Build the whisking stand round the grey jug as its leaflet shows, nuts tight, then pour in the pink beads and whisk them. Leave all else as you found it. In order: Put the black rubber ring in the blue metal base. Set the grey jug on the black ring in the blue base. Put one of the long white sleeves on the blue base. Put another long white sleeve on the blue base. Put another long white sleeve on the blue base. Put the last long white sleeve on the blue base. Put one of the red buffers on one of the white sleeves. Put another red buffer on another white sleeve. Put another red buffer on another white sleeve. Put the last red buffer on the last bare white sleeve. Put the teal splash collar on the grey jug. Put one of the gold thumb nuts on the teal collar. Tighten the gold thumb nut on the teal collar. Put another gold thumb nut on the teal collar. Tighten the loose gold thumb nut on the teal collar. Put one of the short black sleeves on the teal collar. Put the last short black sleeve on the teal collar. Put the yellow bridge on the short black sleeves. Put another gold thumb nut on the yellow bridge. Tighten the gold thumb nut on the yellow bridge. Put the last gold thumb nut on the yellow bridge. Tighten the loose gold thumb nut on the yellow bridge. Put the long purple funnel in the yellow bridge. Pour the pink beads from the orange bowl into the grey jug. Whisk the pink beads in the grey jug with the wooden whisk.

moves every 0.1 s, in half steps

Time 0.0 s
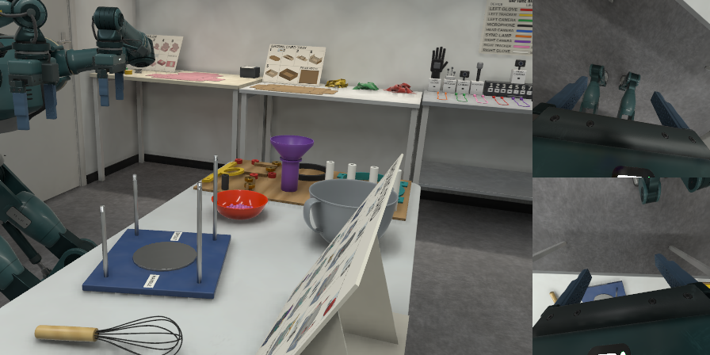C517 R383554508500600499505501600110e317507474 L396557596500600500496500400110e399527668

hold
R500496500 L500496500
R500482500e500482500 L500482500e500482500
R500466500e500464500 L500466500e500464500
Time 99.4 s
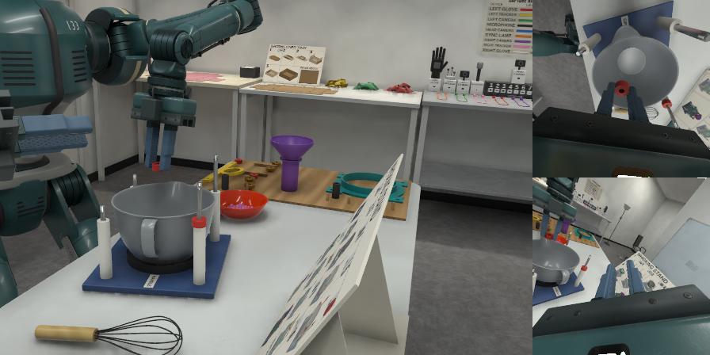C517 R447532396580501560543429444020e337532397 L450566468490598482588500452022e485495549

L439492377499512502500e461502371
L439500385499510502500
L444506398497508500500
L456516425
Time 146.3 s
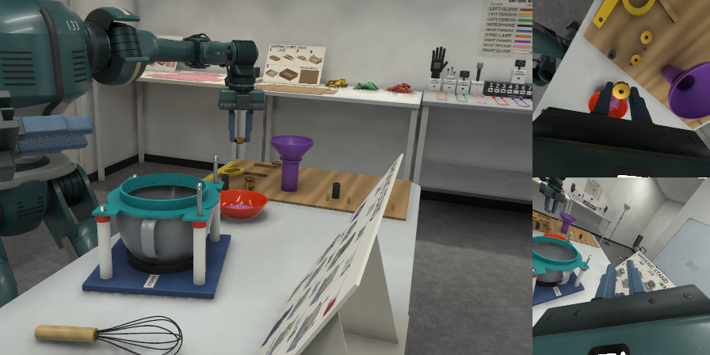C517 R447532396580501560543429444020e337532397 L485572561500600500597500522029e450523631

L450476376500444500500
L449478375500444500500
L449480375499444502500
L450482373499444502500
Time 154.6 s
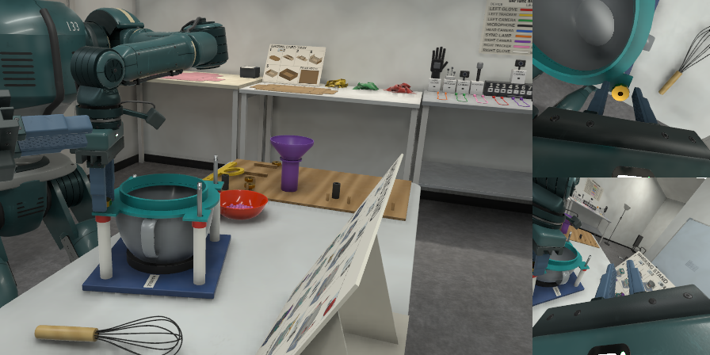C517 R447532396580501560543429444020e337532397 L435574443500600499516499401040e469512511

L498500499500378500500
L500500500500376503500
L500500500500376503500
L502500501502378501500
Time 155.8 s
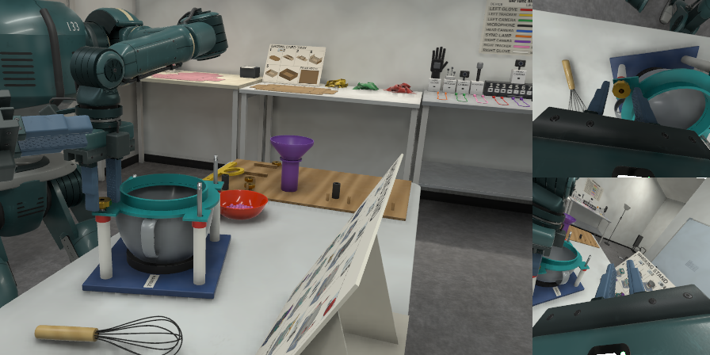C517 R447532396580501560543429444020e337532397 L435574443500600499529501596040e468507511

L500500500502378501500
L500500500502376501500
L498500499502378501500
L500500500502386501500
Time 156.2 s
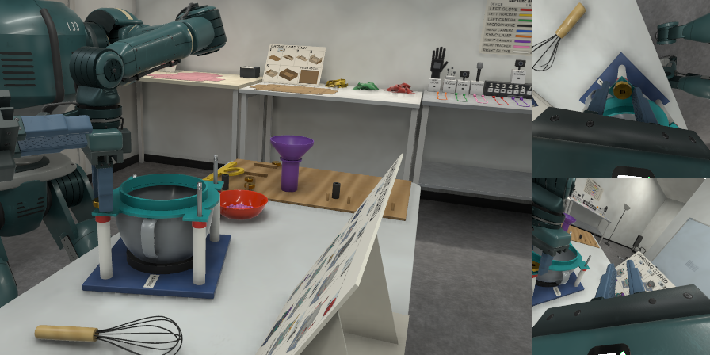C517 R447532396580501560543429444020e337532397 L435575443500600499445501583040e468505511

L500500500500426500500
L500500500500470500500
hold
hold
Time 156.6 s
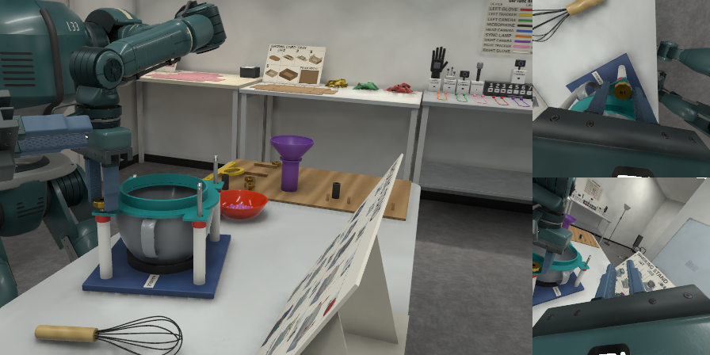C517 R447532396580501560543429444020e337532397 L435574443500600499427501568040e467504511

L500500500500552500460
L498500499498600499500
L498500499498622499500e505508504
L502500497498622499500
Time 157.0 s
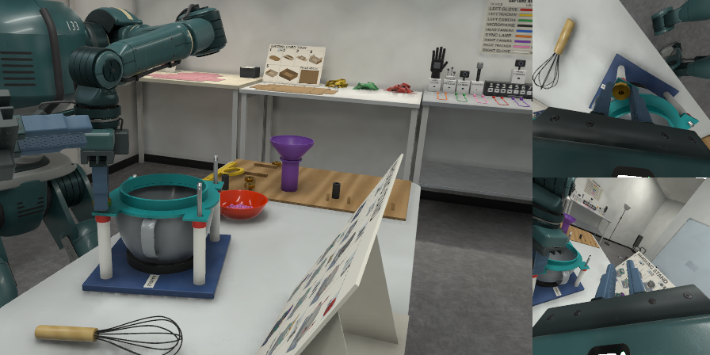C517 R447532396580501560543429444020e337532397 L435574443499600499487501599029e468506511

L502500497498622499500
L501500496496622499500
L500500497496622499500
L500500497496624499500
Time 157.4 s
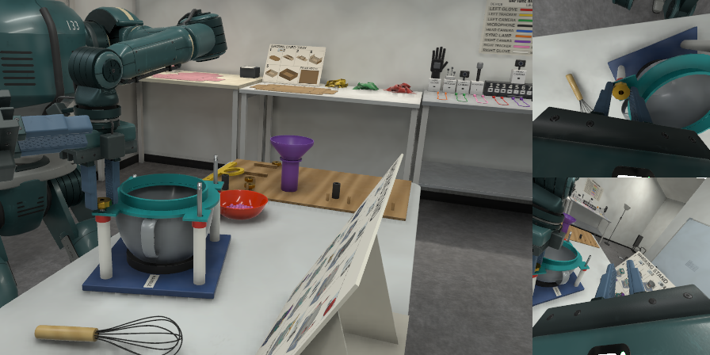C517 R447532396580501560543429444020e337532397 L435575443499600500569501573028e468508511

L500500497496622499500
L498500499497624500500
L498500499497624500500
L498500499497622500500
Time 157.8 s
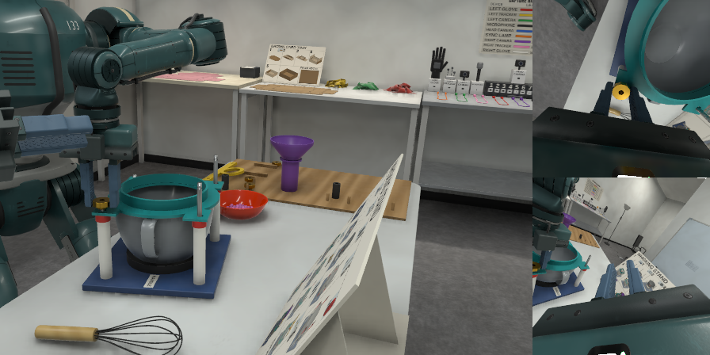C517 R447532396580501560543429444020e337532397 L435575443500600500600500492028e469510511

L497500500497622500500
L499500502497624500500
L499500502499624502500
L499500502500624500500
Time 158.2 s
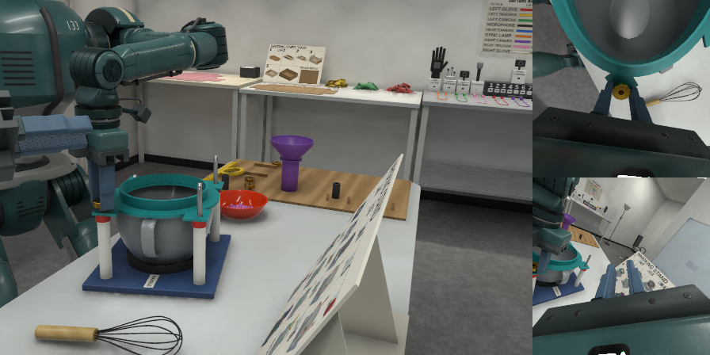C517 R447532396580501560543429444020e337532397 L435575443499600499556500417028e469512511

L500500503498624499500
L500500503498624499500
L500500503498624499500
L502500504498622499500
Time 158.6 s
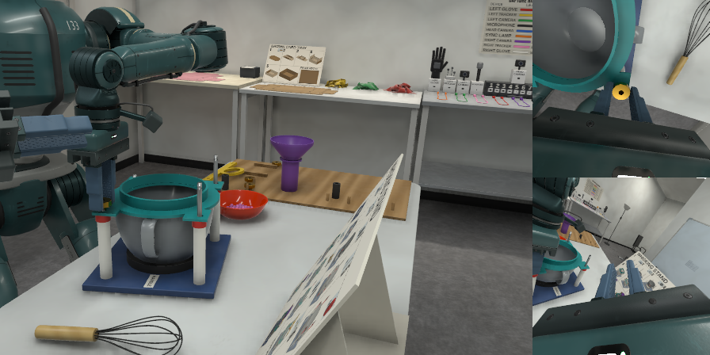C517 R447532396580501560543429444020e337532397 L435575443499600500471499404028e469514511

L502500504498624499500e502500501
L503500502498624499500
L503500502498624499500
L503500502498622499500
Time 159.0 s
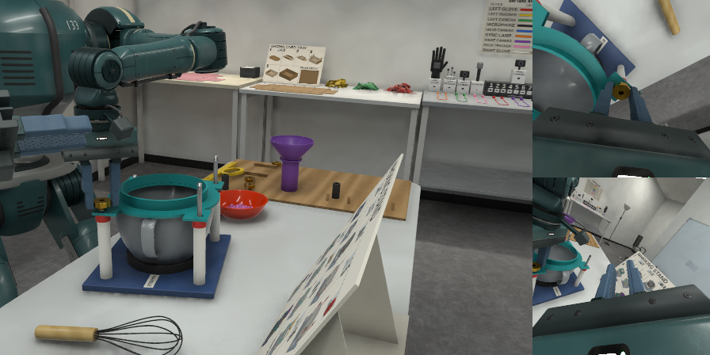C517 R447532396580501560543429444020e337532397 L435575443500600499407499463028e469514511

L504500501498622499500
L504500501498614499500
L506500502498574499500
hold
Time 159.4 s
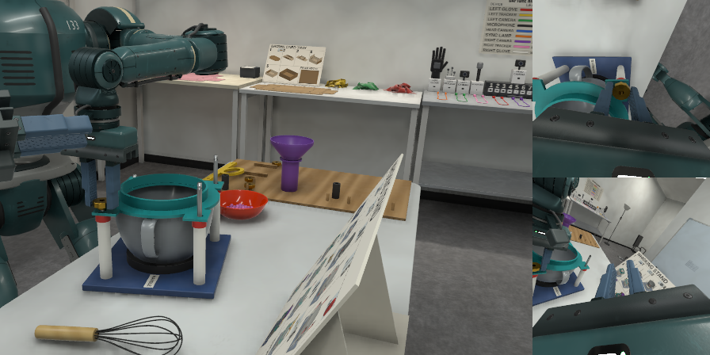C517 R447532396580501560543429444020e337532397 L435575443499600498404500528028e469515511

hold
hold
L500500500500500500500
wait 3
L504500501500450500515
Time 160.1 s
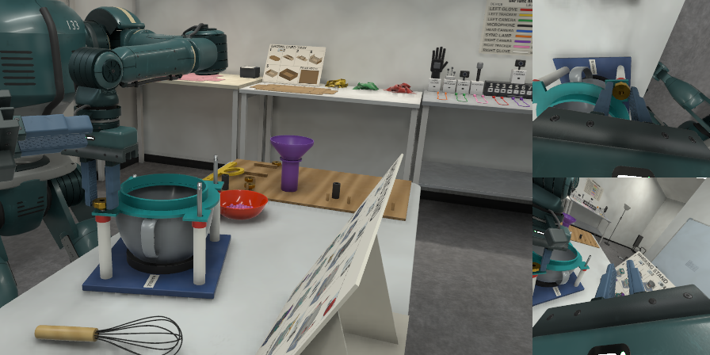C517 R447532396580501560543429444020e337532397 L435575443499600498403500526028e470515511

L507500500500400500511
L507500500502378501500
L503500500502378501500
L500500500502378501500
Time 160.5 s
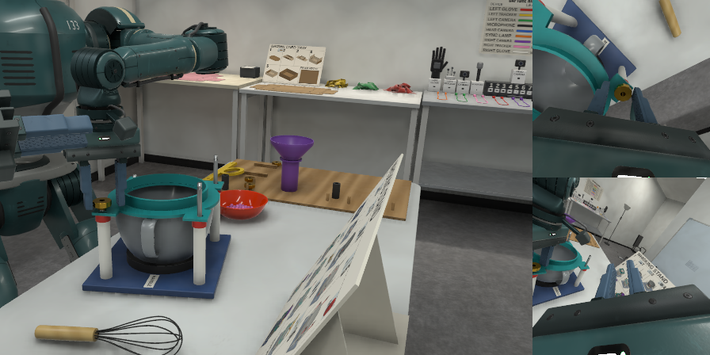C517 R447532396580501560543429444020e337532397 L436575443500600499418500443039e470515511

L500500500500376500500
L500500500500376500500
L499500502500378500500
L499498502502376501500
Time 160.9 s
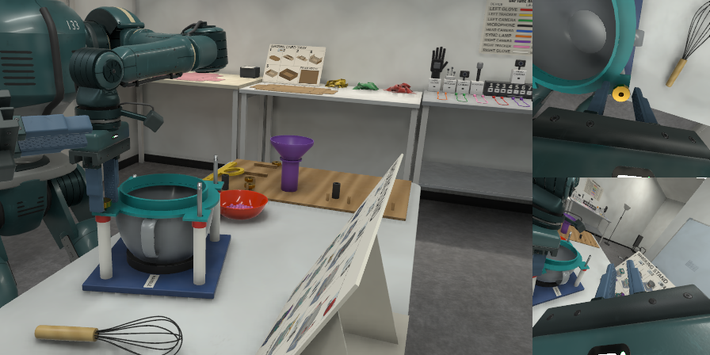C517 R447532396580501560543429444020e337532397 L436575443501600499483499402039e469514511

L500498500500378503500
L500500500499378502500
L500500500500378500500
L500500500500378500500
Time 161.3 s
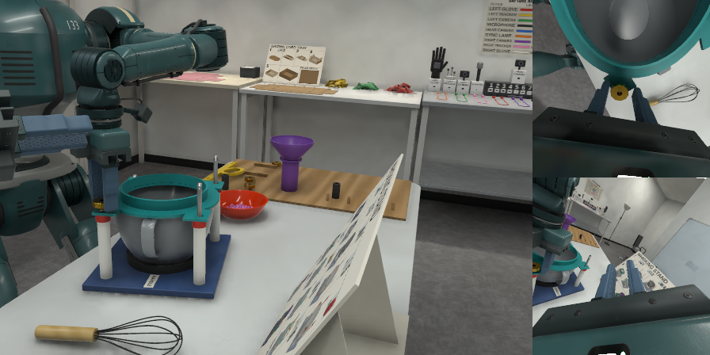C517 R447532396580501560543429444020e337532397 L435574443500600499574500433039e469513511

L500500500500376500500
L502500501500378500500
L500500500502378501500
L500500500502376501500e497488498
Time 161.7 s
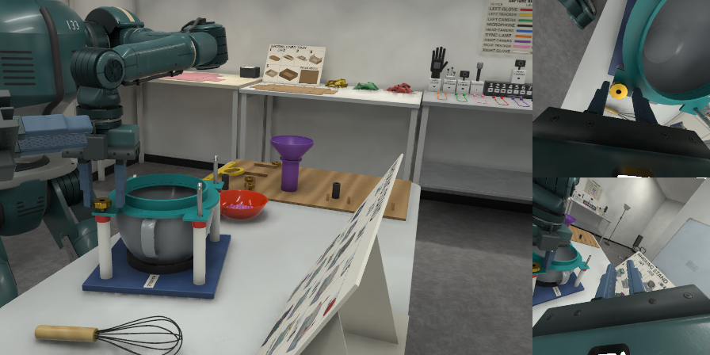C517 R447532396580501560543429444020e337532397 L436575443500600500599500515039e469512511

L500500500500378500500
L500500500500376500500
L500500500500378500500
L500500500500378500500
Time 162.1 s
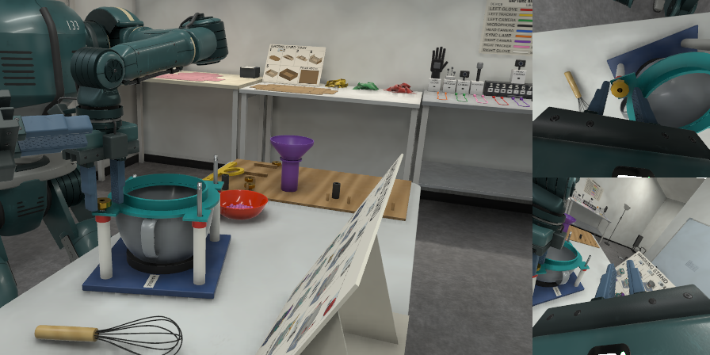C517 R447532396580501560543429444020e337532397 L436575443500600499550500587039e469510511

L498500499500378500500
L500500500500378500500
L500500500500378500500
L500500500502376501500
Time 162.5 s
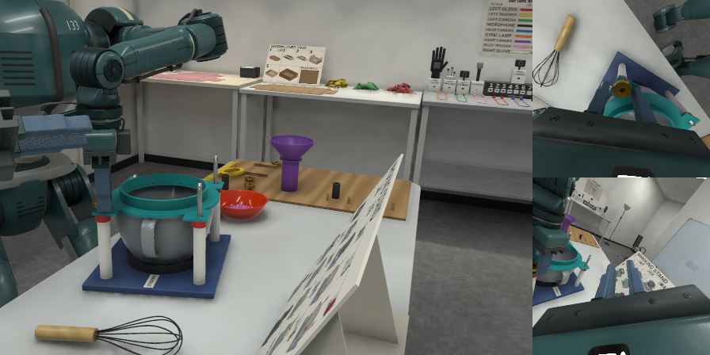C517 R447532396580501560543429444020e337532397 L436575443501600499464501593039e468508511

L499500502500384503500
L500500500500426500500
L500500500500472500500
hold
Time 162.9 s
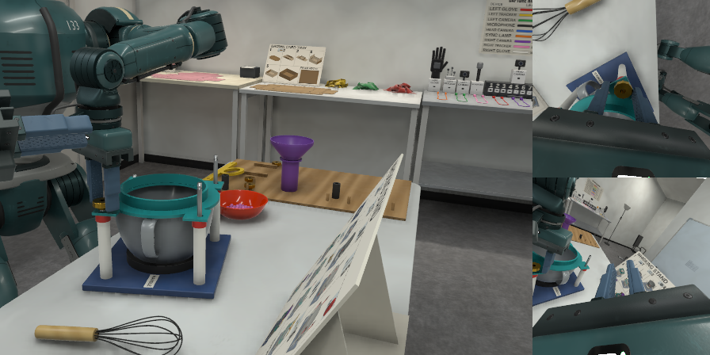C517 R447532396580501560543429444020e337532397 L436575443500600499427500569039e468507511

hold
L501500498500550500460
L500500497498600499500
L498500496498622499500
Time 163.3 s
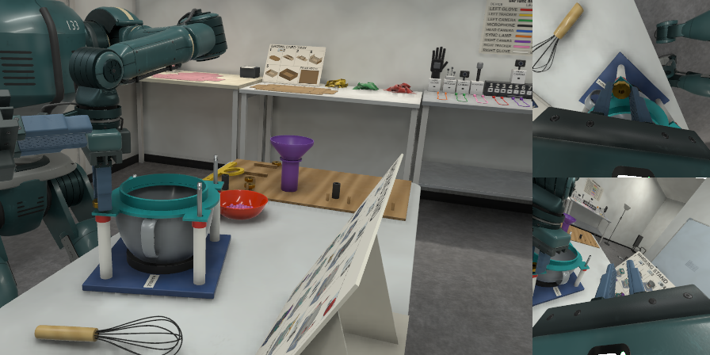C517 R447532396580501560543429444020e337532397 L435575443500600499465501594029e468508511

L502500494498622499500
L502500494498624499500
L500500493497624498500
L499500494497622498500
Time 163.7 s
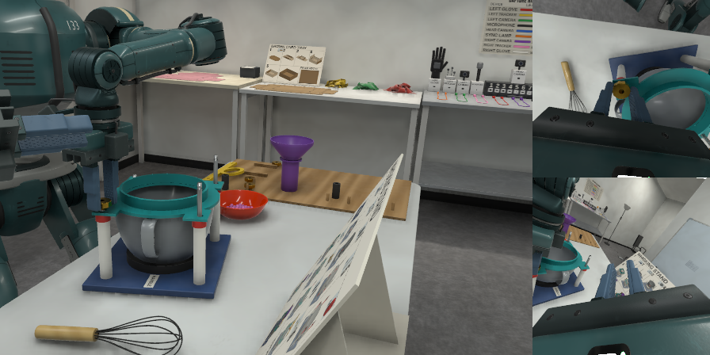C517 R447532396580501560543429444020e337532397 L435575443500600500551500586028e468510511

L499500494496622499500
L498500496497624500500
L495500496497624500500
L495500496497624500500
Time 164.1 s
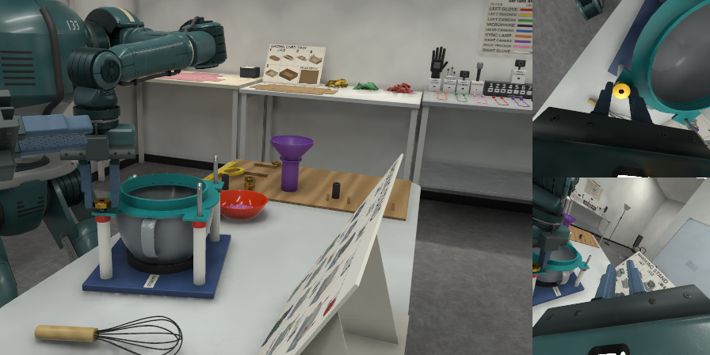C517 R447532396580501560543429444020e337532397 L435575443500600500599500514028e468512510

L496500499497624500500
L496500499497624500500
L496500502497624500500
L496500502499624502500
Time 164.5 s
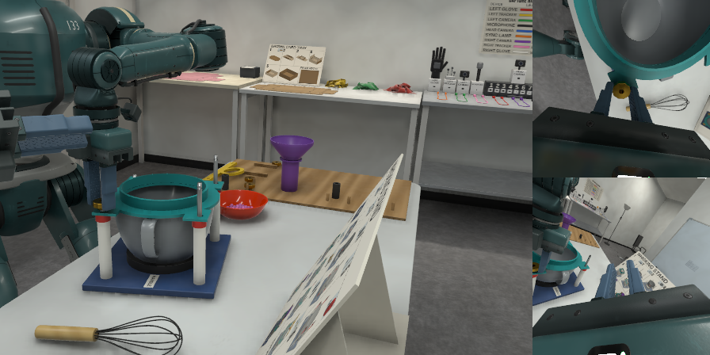C517 R447532396580501560543429444020e337532397 L434575443500600499580499440028e469513511

L498500503500624500500
L498500503500624500500
L499500504498624499500
L501500506498622499500
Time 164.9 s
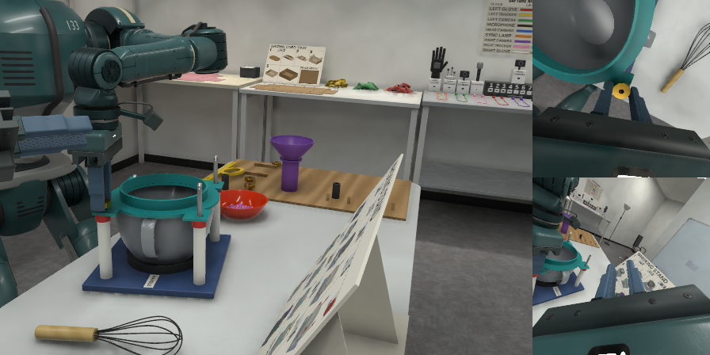C517 R447532396580501560543429444020e337532397 L434575443499600499492499400028e469514511

L501500506498622499500
L504500505498624499500
L504500505500624500500
L505502504500622500500
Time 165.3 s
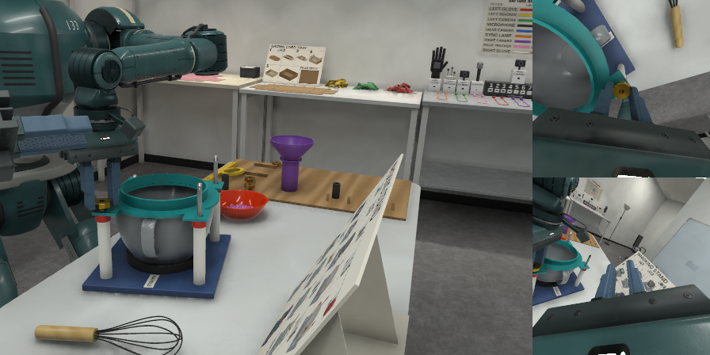C517 R447532396580501560543429444020e337532397 L434575443499600500417499444028e469515511

L506502502498624499500
L506502502498622499500
L507502500498616499500
L507500500501572498500
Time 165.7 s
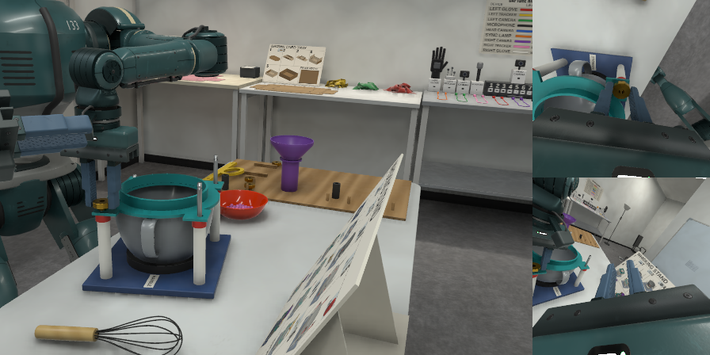C517 R447532396580501560543429444020e337532397 L435575443499600499403500524028e470516511

L506500502501528498500
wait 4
L500500500500500500500
hold
hold
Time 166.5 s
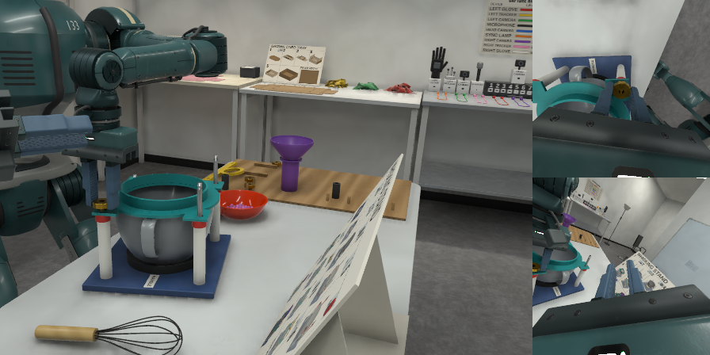C517 R447532396580501560543429444020e337532397 L435575443499600500405500530028e469516511

hold
L503500500500448500514
L504500501500398500512
L503500500500378500500
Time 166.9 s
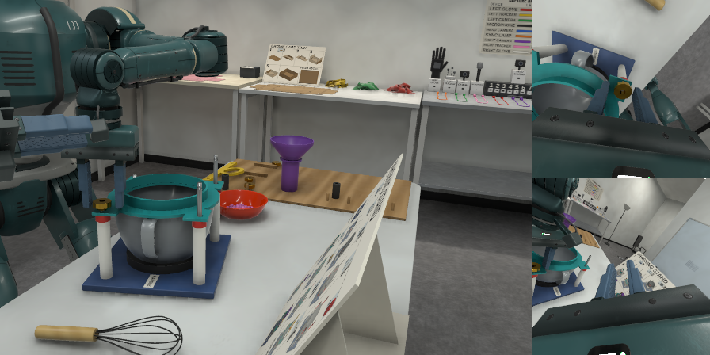C517 R447532396580501560543429444020e337532397 L435575443500600499401500484040e470516511

L501500498500378500500
L501500498500376500500
L500500500500376500500
L500500500500378500500
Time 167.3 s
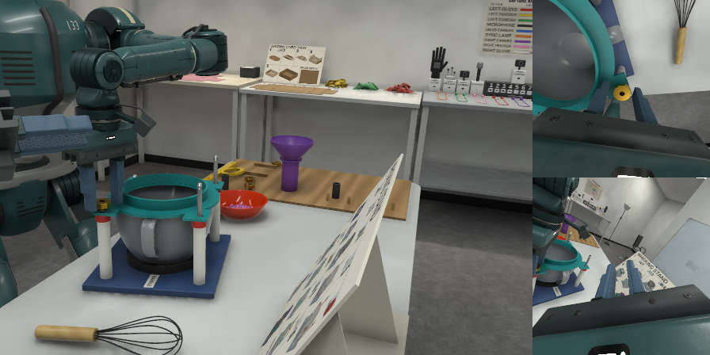C517 R447532396580501560543429444020e337532397 L435575443500600499451499413040e470515511

L500500500500378503500
L500502500500378503500
L500502500500376500500
L500500500500376500500
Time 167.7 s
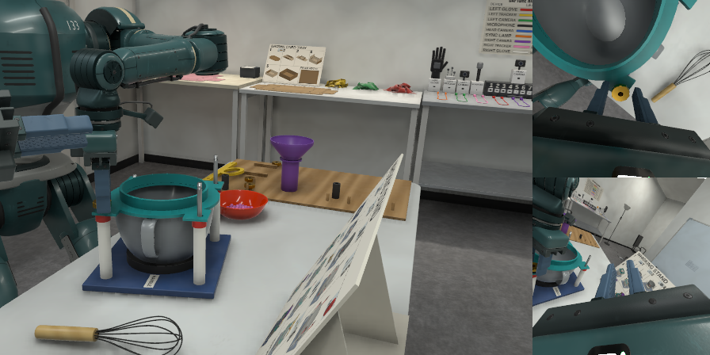C517 R447532396580501560543429444020e337532397 L435575443500600499527499404040e469515511

L500498500500378500500
L500500500499378502500
L500500500499378502500
L501500498502376501500
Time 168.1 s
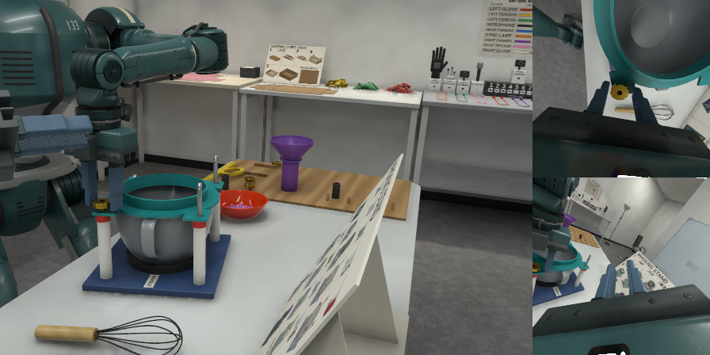C517 R447532396580501560543429444020e337532397 L435575443500600499596499471040e470515511

L501500498502376501500
L500500500500376500500
L499500502500378500500
L500500500499378502500
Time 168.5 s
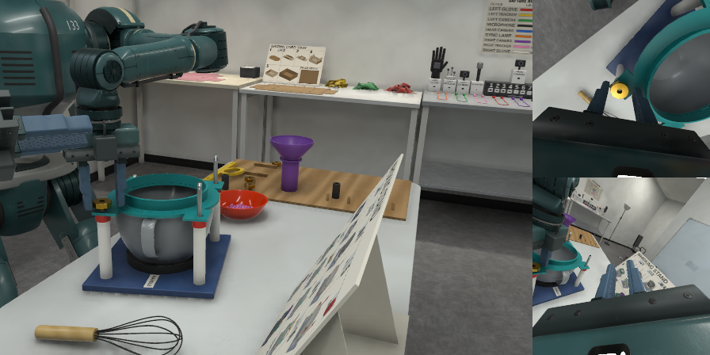C517 R447532396580501560543429444020e337532397 L435575443500600499582500557040e469514511

L500500500499376502500
L500500500502378501500
L500500500502376501500
L500500500500378500500
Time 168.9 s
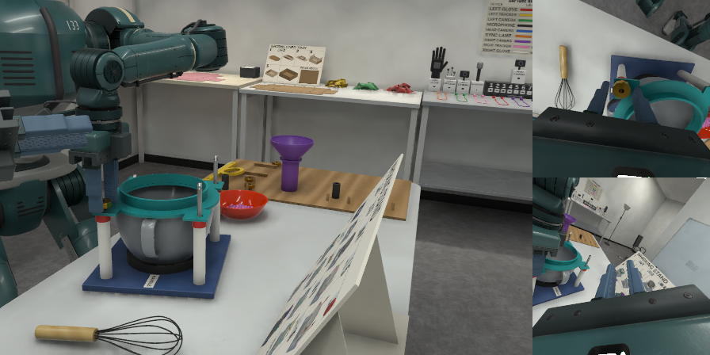C517 R447532396580501560543429444020e337532397 L435575443500600499507501600040e469513511

L500500500500378500500
L500500500500378503500
L500500500500384503500
L500500500500426500500
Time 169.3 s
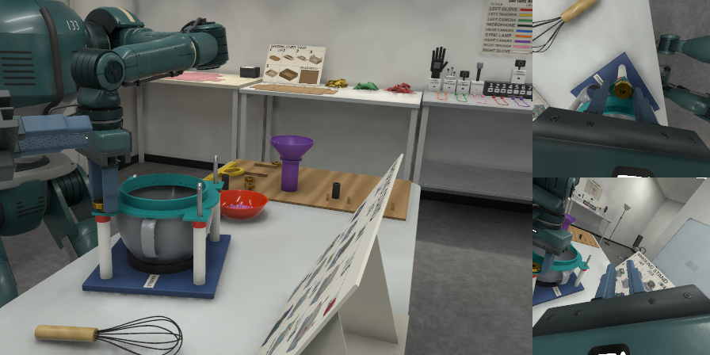C517 R447532396580501560543429444020e337532397 L436575443500600499431501572040e469512511

L500500500500472500500
hold
hold
L498500499500550500460
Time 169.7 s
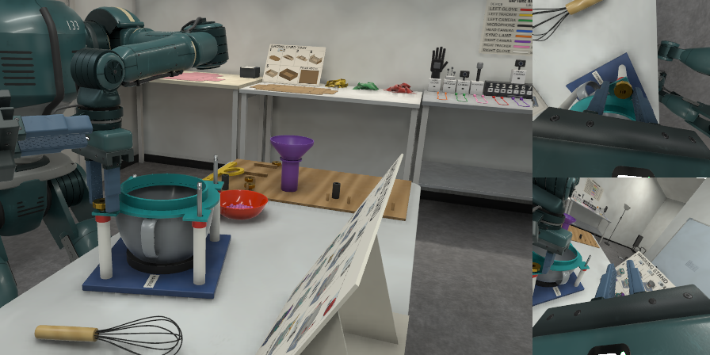C517 R447532396580501560543429444020e337532397 L436575443500600499429501571039e469512511

L500500497500600500500
L500500497498622499500
L504500495498622499500
L502500494498624499500
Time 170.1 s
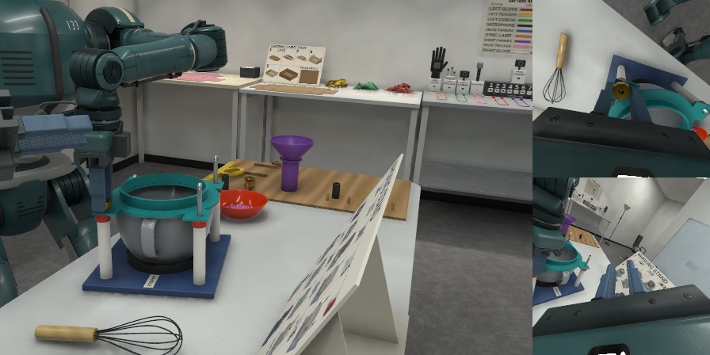C517 R447532396580501560543429444020e337532397 L435575443499600500498500600028e469513511

L502500494497622498500
L499500494496624499500
L499500494496624499500
L498500496497624500500
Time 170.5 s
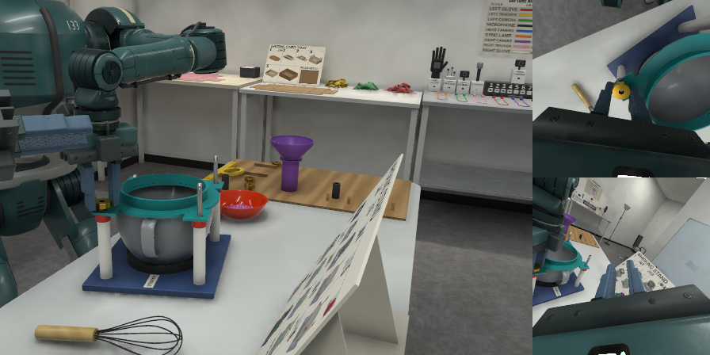C517 R447532396580501560543429444020e337532397 L435575443500600500583500556028e469514511

L496500495497624500500
L495500496496626502500
L495500496496624502500
L496500499499624502500
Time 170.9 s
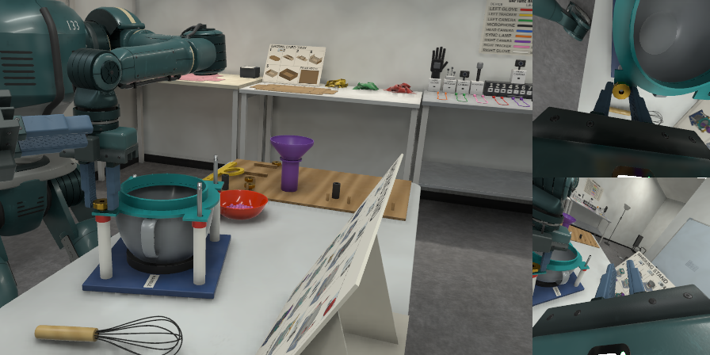C517 R447532396580501560543429444020e337532397 L435575443500600500595500469028e469515510

L496500499499624502500
L496500502499622502500
L496500502499624502500
L498500503499624502500
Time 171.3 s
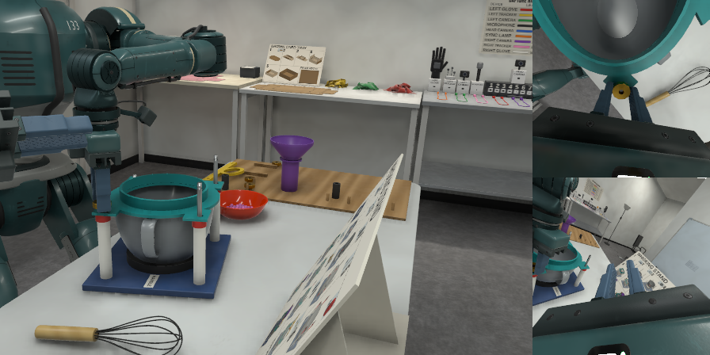C517 R447532396580501560543429444020e337532397 L434575443500600500536500407028e469516511

L498500503499624502500
L499500504500624500500
L499500504500626500500
L501500506498624499500
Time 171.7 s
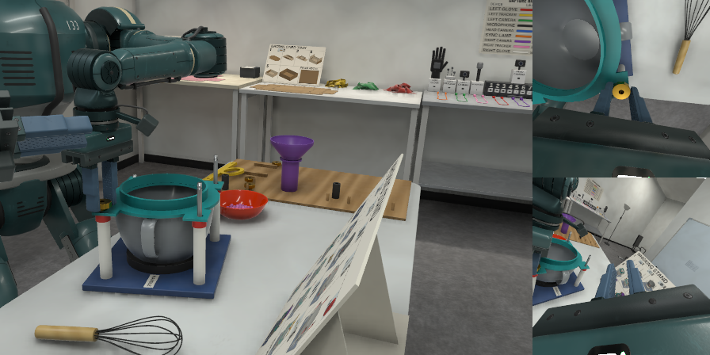C517 R447532396580501560543429444020e337532397 L434575443500600500449500414028e469516511

L502500504498624499500
L502500504500624500500
L505500504500624500500
L506500502500624500500
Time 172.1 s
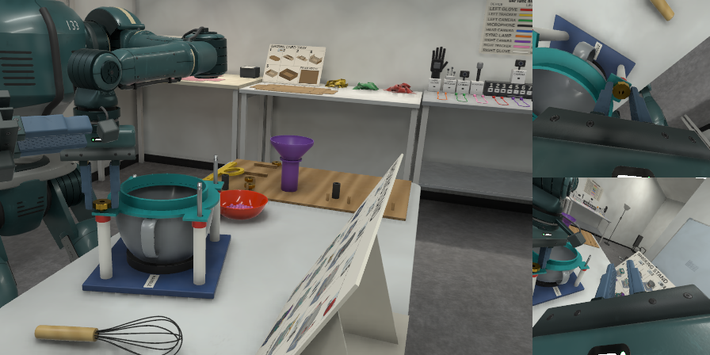C517 R447532396580500560543429444020e337532397 L435575443500600499401500486028e469517511

L506500502500616500500
L506500502500574500500
L504500501500528500500
hold
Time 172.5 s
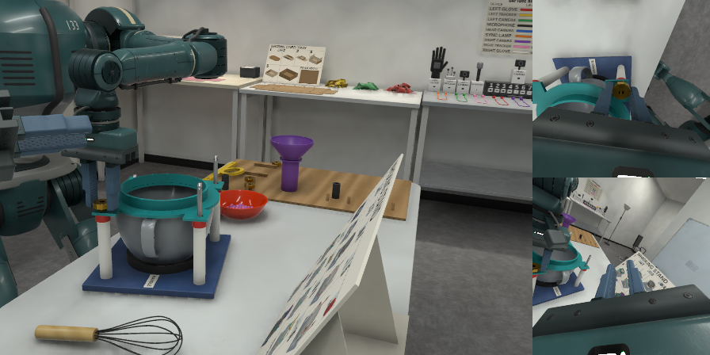C517 R447532396580501560543429444020e337532397 L435575443500600499405500530028e470517511

hold
hold
hold
L500500500500500500500
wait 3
L503500500500448500514
L504500501500398500511
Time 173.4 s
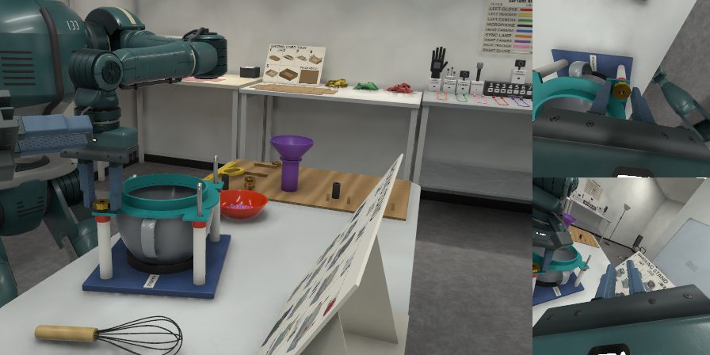C517 R447532396580501560543429444020e337532397 L435575443500600499400500507039e469517511

L503500500500378500500
L500500500500378500500
L498500499500376503500
L498500499500376503500
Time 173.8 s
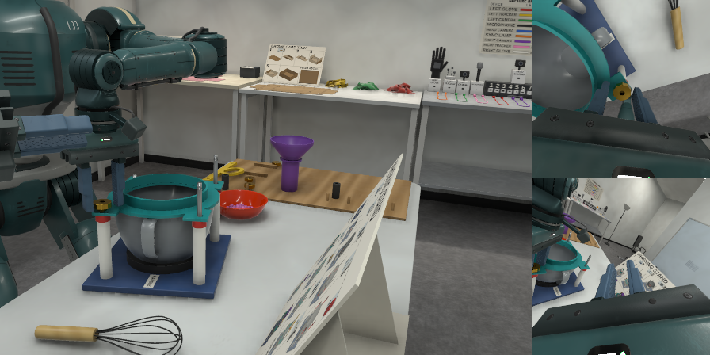C517 R447532396580501560543429444020e337532397 L435575443500600499432499426039e469517511

L501500498500376500500
L500500500500378500500
L500498500500378500500
L500498500499378502500
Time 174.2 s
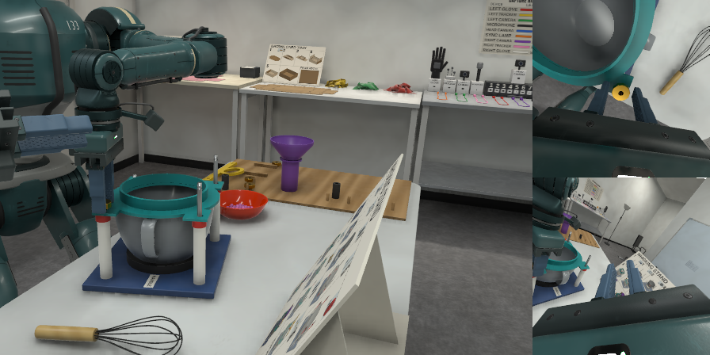C517 R447532396580501560543429444020e337532397 L435575443500600499515499401039e469517511

L500500500500376500500
L502500501500376500500
L500500500502378501500
L500500500499378502500
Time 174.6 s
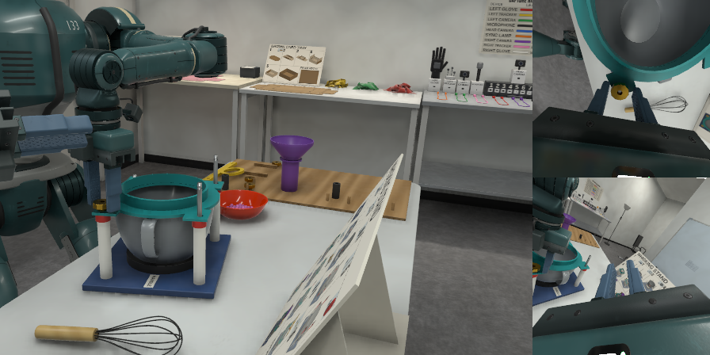C517 R447532396580501560543429444020e337532397 L435575443500600499587500450039e469516511

L500500500499378502500
L500500500500376500500
L500500500502376501500
L500500500502376501500
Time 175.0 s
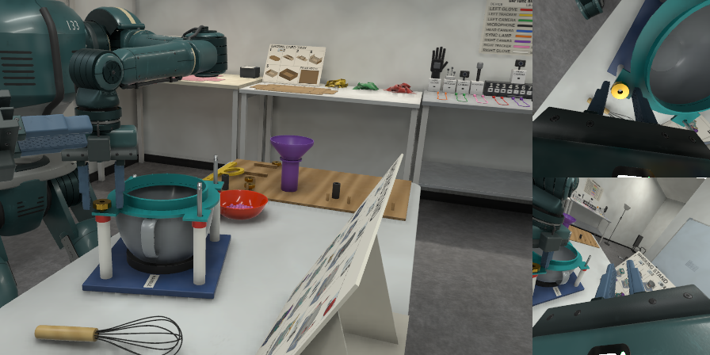C517 R447532396580501560543429444020e337532397 L435575443500600499593500537039e469516511

L500500500500376500500
L500500500500376500500
L500500500500378500500
L500500500502378501500
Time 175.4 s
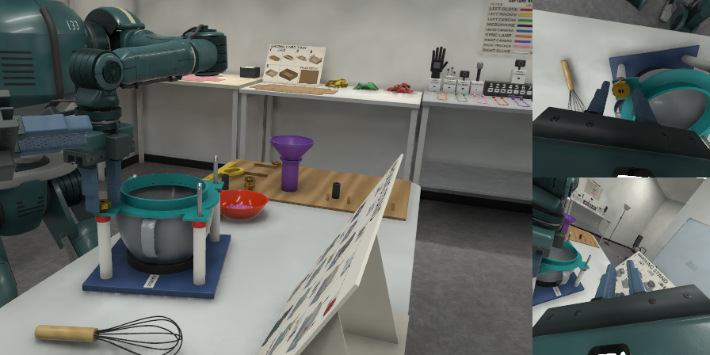C517 R447532396580501560543429444020e337532397 L435575443500600499530501595039e469516511

L500500500502376501500
L500500500500376500500
L500500500500378500500
L500500500499384502500
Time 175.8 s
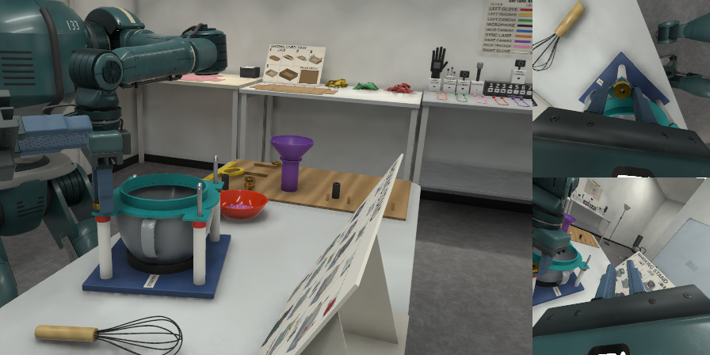C517 R447532396580501560543429444020e337532397 L435575443500600499444501583039e469515511

L500500500499426502500
L500500500500472500500
hold
L500500500
